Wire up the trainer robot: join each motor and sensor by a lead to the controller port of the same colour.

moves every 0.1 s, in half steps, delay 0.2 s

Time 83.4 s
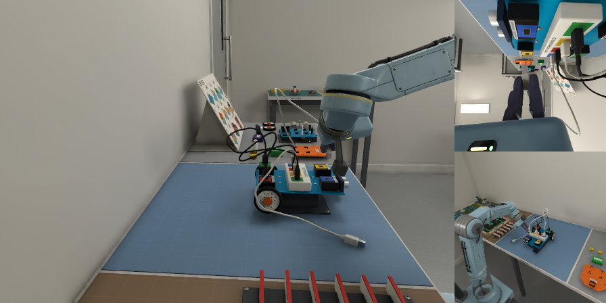C516 R554555440504569572401515492011e632503412

R501514496506516514500
R501510499503510508500
R500506500500506506500
R499502501500502503500
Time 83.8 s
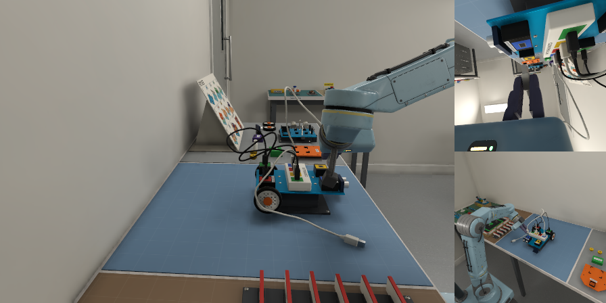C516 R554559438506566575400501507011e629504412

R499500501501500501500
hold
hold
R500510500
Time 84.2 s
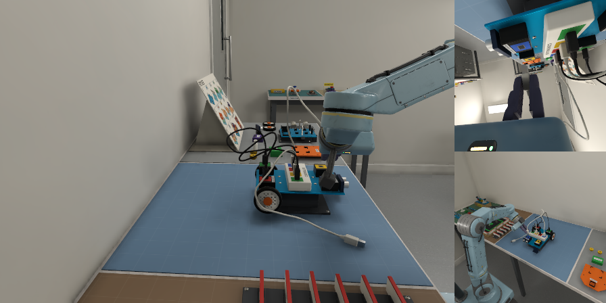C516 R554559438506565575400500508011e629504412

R499518499501500501500
R499522499503500500500
R499522499
R500518500
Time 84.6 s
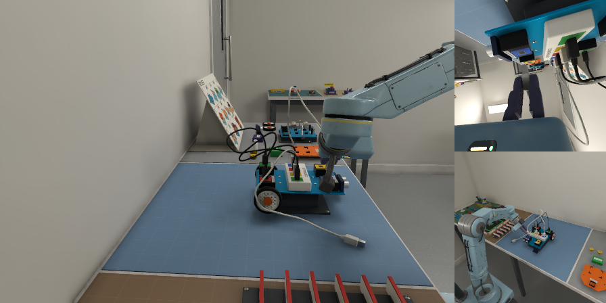C516 R554562438506565576400499508011e628504413

R500512500
R500510500
R500512500
R500516500
